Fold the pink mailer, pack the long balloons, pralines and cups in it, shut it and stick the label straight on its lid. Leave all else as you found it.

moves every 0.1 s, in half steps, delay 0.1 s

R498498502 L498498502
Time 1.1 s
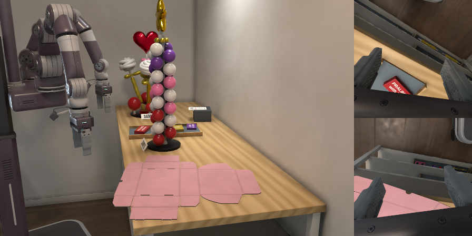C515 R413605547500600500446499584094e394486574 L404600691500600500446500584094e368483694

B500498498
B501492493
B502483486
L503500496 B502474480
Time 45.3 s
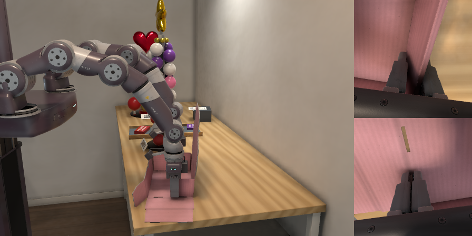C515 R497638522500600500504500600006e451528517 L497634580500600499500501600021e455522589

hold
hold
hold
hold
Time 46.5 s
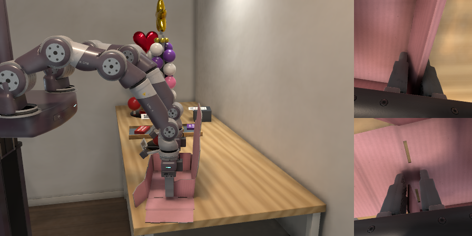C515 R490635522500600500502500600024e450524517 L497634580499600500500500600017e455523588

R435404512 L498500508
R439416508
R438440506
R426470504 L500500502500500500490
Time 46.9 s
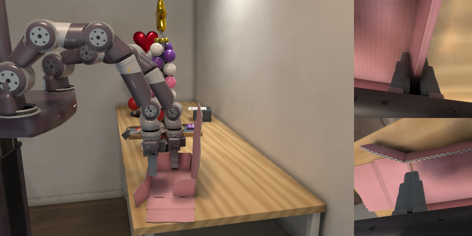C515 R476618524501600500501500600000e441503518 L497635581500600499500501600015e455523589

R419504498
R433548487 L498498500500500500495
R454582475 L498498500
R475596462 L500498500500500498495
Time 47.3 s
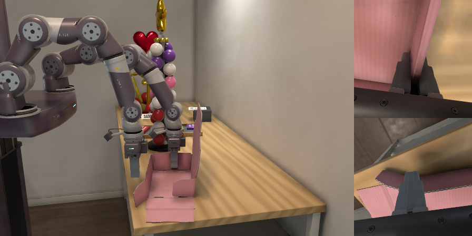C515 R462623522500600500501500600000e436499519 L497635581500600499500501600013e455523589

R497584453 L500498500500500500504
R528548440
R557514440
R575498462
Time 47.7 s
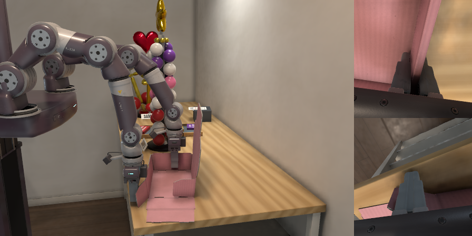C515 R465638511499600500501500600000e442513512 L497635581500600500500500600013e455523589

R579496491
R575498521
R564498545
R548496565
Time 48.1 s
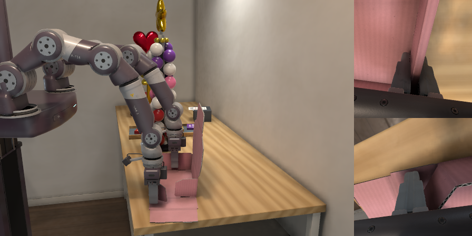C515 R481638511499600500501500600000e447519510 L497635581500600500499500600013e455523589

R526496573
R504498570 L498498500500500500500
R488498561
R476498550
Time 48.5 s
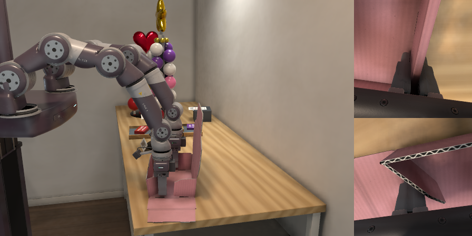C515 R486638526500600500501500600000e448522519 L497635581500600500500500600013e455523589

R469498541
R466498530
R472498519
R482500509
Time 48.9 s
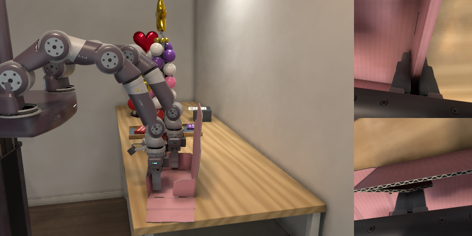C515 R480638534500600500501500600000e446520525 L497635581500600500500500600013e455523589

R498486500
R518452491
R533418486
R538406485
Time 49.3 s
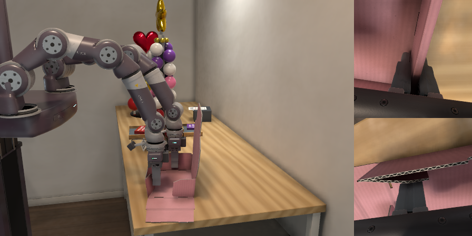C515 R482631534500600500501500600000e445516525 L497635581500600500500500600013e455523589

R533418486
R518452491
R504484499
hold
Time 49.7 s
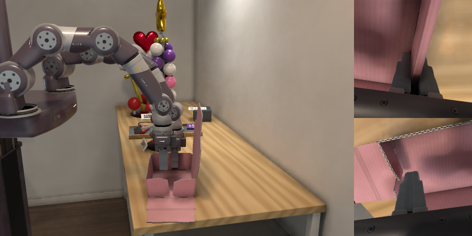C515 R487617531500600500501500600000e443506522 L497635581500600500500500600013e455523589

hold
R498500500
hold
hold
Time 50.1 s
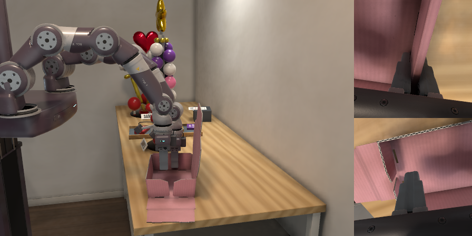C515 R487617531500600500501500600000e444506523 L497635581500600500500500600013e455523589

R496498499
hold
hold
R493490454 L482498509
R488482406 L468498516
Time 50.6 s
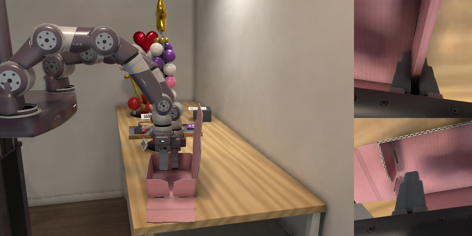C515 R487617531500600500501500600000e443506523 L497635581500600500500500600013e455523589

R484486387 L462498517
R483496389500498500500 L462498517
R483504399 L464498519
R483514409 L468498518
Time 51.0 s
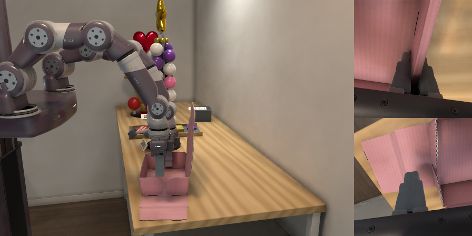C515 R485615509500600501501499600000e442502509 L490635584500600500500500600013e454518591

R489534422 L479498512
R493554433498498500500
R496576438
R497590442 L498498500
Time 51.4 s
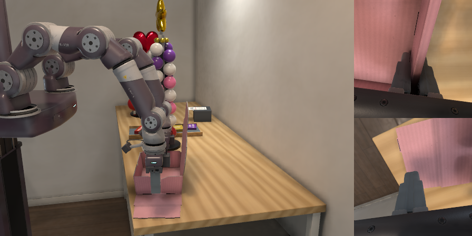C515 R483622492500600501500499600000e443507498 L486635587500600500500500600013e453516592

R498574467
R498548491
R498528502
R498516502
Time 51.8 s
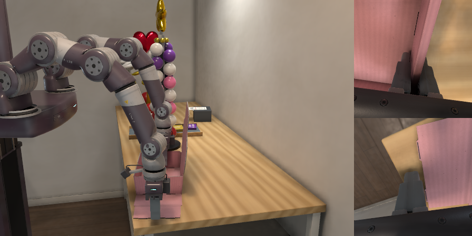C515 R483638484499600501500499600000e446521492 L486635587500600500500500600013e453516592

R498506500
R498502500
hold
hold
R498500508
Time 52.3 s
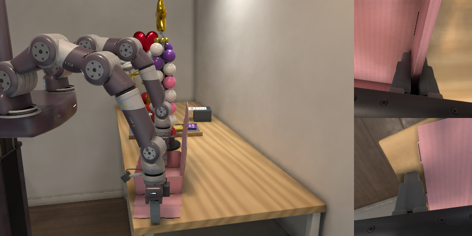C515 R482640484500600500500500600000e447523492 L486635587500600500500500600013e453516592

R499500514
R499500514
R498500512
R498500510
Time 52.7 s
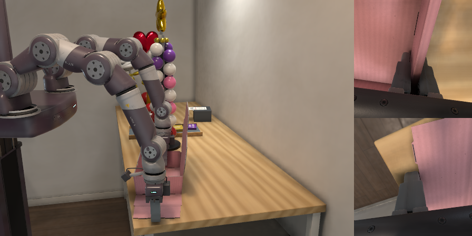C515 R483640486500600500499500600000e447523494 L486635587500600500500500600013e453516592

R498498508
R498488508
R498478508
R498468510
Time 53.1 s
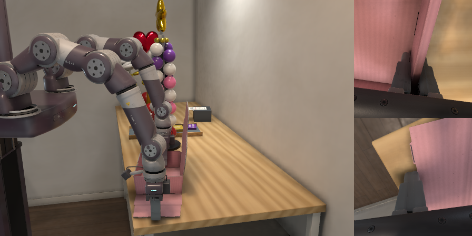C515 R483639487500600500499500600000e447522494 L486635587500600500500500600013e453516592

R497460514
R499456524
R499454536
R498456551
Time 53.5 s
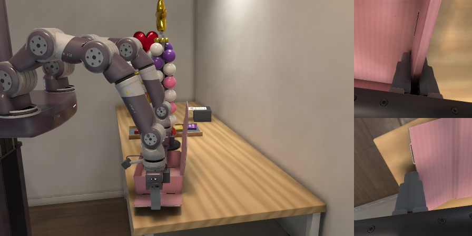C515 R483631490500600499499501600000e446515496 L486635587500600500500500600013e453516592

R499468547
R498502487
R498536428
R499562434
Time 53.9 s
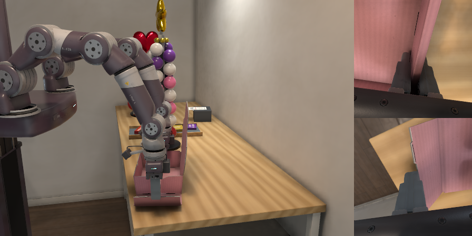C515 R483627492500600499499500600000e445510499 L486635587500600500500500600013e453516592

R497570473
R496546497
R497514504
hold
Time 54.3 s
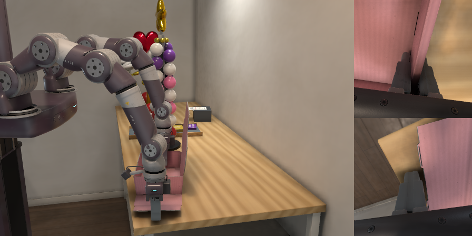C515 R483639485500600500499500600000e447521493 L486635587500600500500500600013e453516592

hold
hold
hold
hold
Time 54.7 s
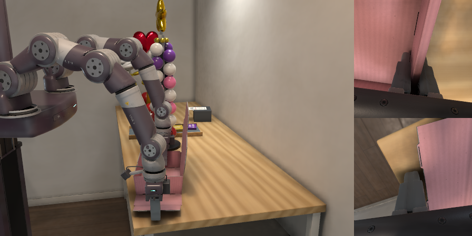C515 R483639486500600500499500600000e447522493 L486635587500600500500500600013e453516592

R500496502
hold
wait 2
R498500508
R497496516
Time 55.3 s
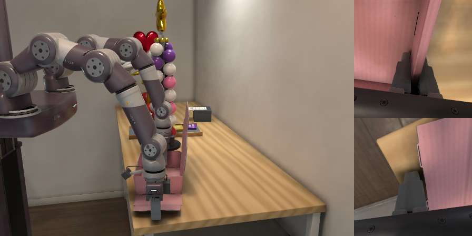C515 R483639486500600500499500600000e447522493 L486635587500600500500500600013e453516592

R498482522
R498466522
R497460526
R498464528
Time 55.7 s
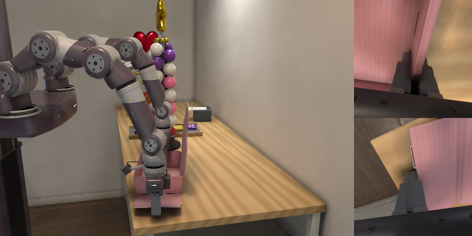C515 R483635489500600500499500600000e446518496 L486635587500600500500500600013e453516592

R500472531
R500478531
R498476528
R499470526
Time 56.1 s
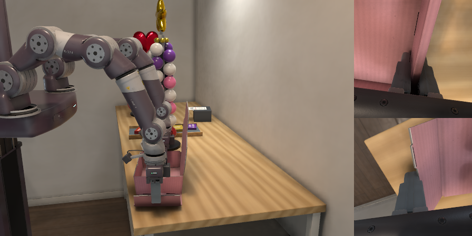C515 R483629495500600500499500600000e445512500 L486635587500600500500500600013e453516592

R498464528
R498462530
R497464534
R499466538
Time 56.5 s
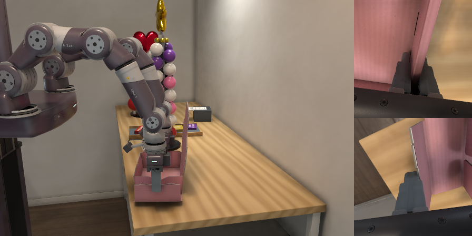C515 R483622501500600500499500600000e444506504 L486635587500600500500500600013e453516592

R499468545
R499470549
R502474553
R505482556500500500524
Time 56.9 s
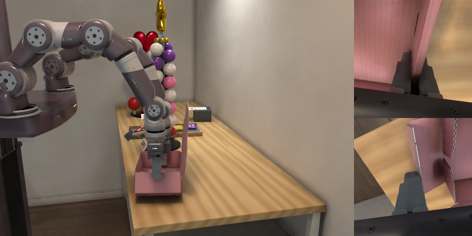C515 R483615510500600500500500600000e442500510 L486635587500600500499500600013e453516592

R508488551
R508494544502500500540
R507504536502500500534
R506512532500500498525
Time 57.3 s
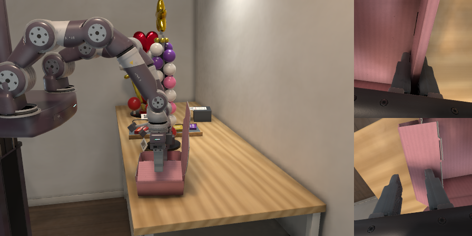C515 R484612521499600500499500600051e441500516 L486635587500600500499500600013e453516592

R506522530
R506530530
R505532527
R501534525
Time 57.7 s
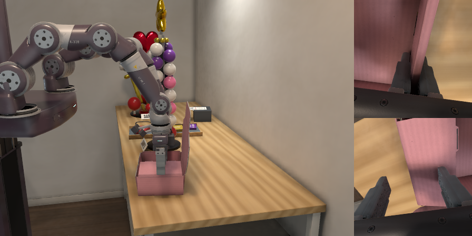C515 R486617528500600500499500600076e443504521 L486635587500600500499500600013e453516592

R499536516
R497536505
R497534495
R498528489500500500496
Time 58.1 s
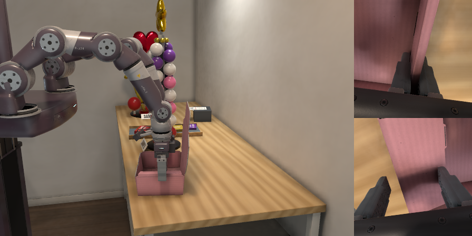C515 R486625532500600500499500600076e445511523 L486635587500600500499500600013e453516592

R498526487
R498524487500500500490
R497522485
R497520485500500500486
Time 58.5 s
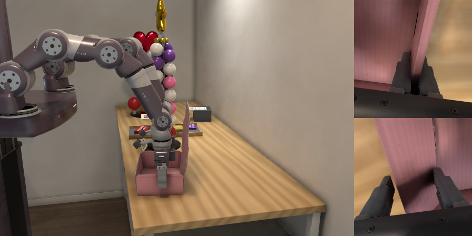C515 R486631530500600500499500600062e447516522 L486635587500600500499500600013e453516592

R498516487
R498512487498500500483
R498510491
R499504494498502500494
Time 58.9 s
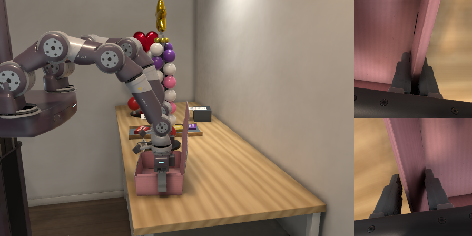C515 R486635527500600501499499600034e448519521 L486635587500600500500500600013e453516592

R499502494
R500500492
hold
hold
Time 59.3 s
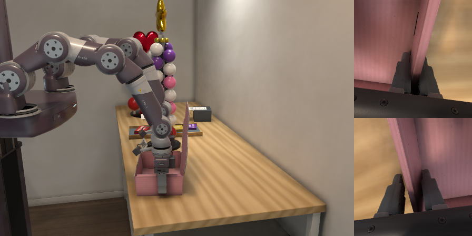C515 R486635526500600500500500600029e448520520 L486635587500600500499500600013e453516592

hold
hold
hold
hold
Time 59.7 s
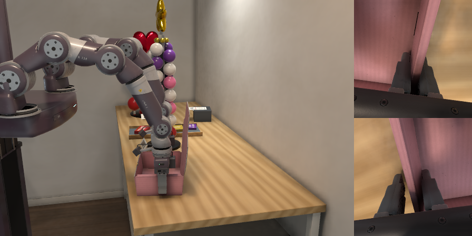C515 R486635526500600500500500600029e448520520 L486635587500600500499500600013e453516592

hold
hold
hold
hold
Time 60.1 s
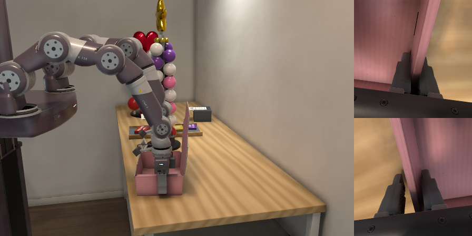C515 R486636526500600500500500600029e448520520 L486635587500600500499500600013e453516592

hold
R499498496502500488515 L499498504498500489531
R497498493505500476500 L499498506496500479500
R497496495505500473500 L499496506494502476500
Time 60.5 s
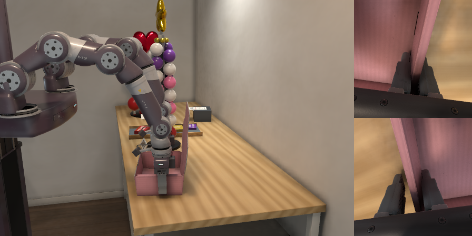C515 R486636526503600501500499600040e447519520 L486635587502600500499500600015e453516592

R498494498505500474500 L501496506494500476500
R498496498503500474500 L503496507495500475500
R499496496503500472500 L500496508497500475500
R495494495490500457500 L496494507509500457500
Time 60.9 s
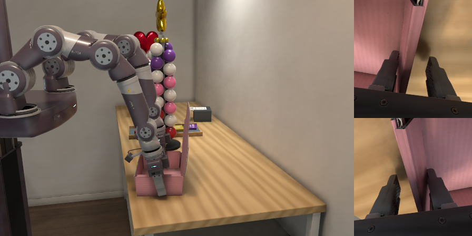C515 R486635525523597505499496600044e443516518 L487635588520598496500504600044e449514594

R493490493475500442500 L490490508525502438500
R493494486476500457500 L489492514524500450500
R495500485489500482500 L493500515
R498506489 L498508512503500496500
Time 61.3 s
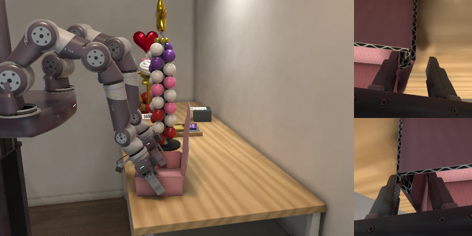C515 R486634524553585494499507600045e436518523 L486633589553584506500493600045e442516589

R500508492 L496510511
R497508493 L494512509
R497510495 L494514509
R497512495 L494516509
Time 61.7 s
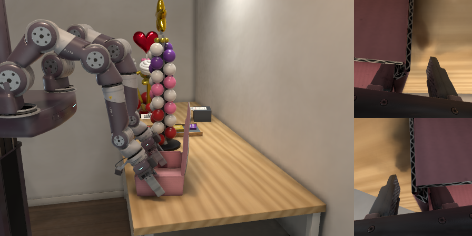C515 R486635522555583494499508600045e436519522 L487633590555583506500492600046e442518589

R497514495 L494514509
R497516495 L494516509
R497516495 L494518509
R498518498498500500500 L494520509
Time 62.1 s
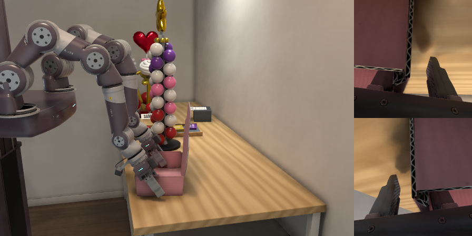C515 R485635522554584494500508600044e437520522 L487634590555583506500493600046e443518589

R498520498 L494520509
R498520498 L495522507
R500522500 L495524507
R500522502 L495524505
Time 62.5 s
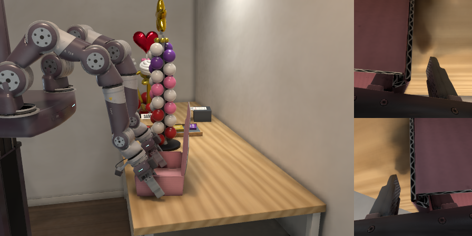C515 R485636522553584493500508600044e437520522 L487635590555584506500493600046e443519590

R500524502 L495526505
R500524502 L495526503
R501526504 L495528503
L495526503
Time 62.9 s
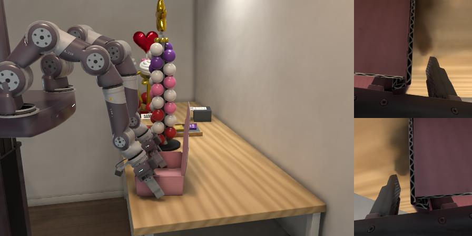C515 R485636523553585494500507600044e437521522 L487635590554584505500494600045e443519590

hold
hold
hold
hold
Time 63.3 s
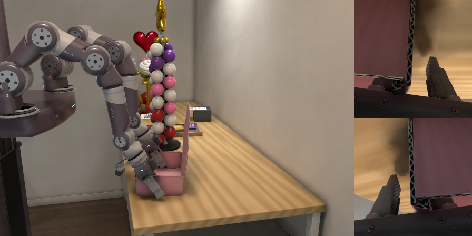C515 R485637523552585495499506600044e437521522 L486636590553585505500494600045e443519590

hold
hold
R507508493 L503508505
R511494488 L509494508
